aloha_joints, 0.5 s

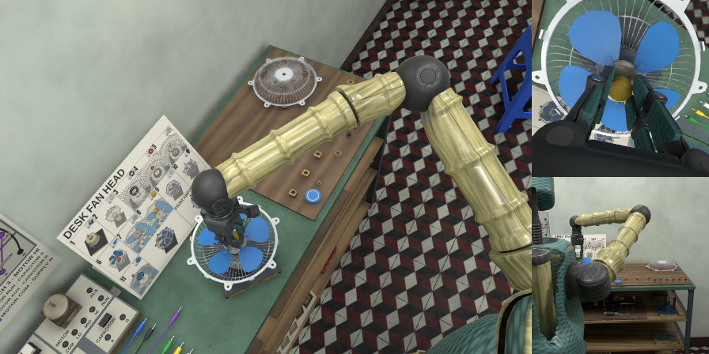R joints 117 19 73 96 -65 -80 -135, 706 85 178, 0 0 -100, -45 89 0, 26. Torso joints 560. Base. Camera 247 274 1201, 43 -30 -85, -71 -70 -11
[2.042, 0.325, 1.270, 1.681, -1.139, -1.401, -2.360, 0.23, 0.560, 0.000, 0.000, 0.000]

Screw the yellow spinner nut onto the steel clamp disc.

[2.079, 0.310, 1.220, 1.678, -1.101, -1.363, -1.995, 0.00, 0.559, 0.000, 0.000, 0.000]
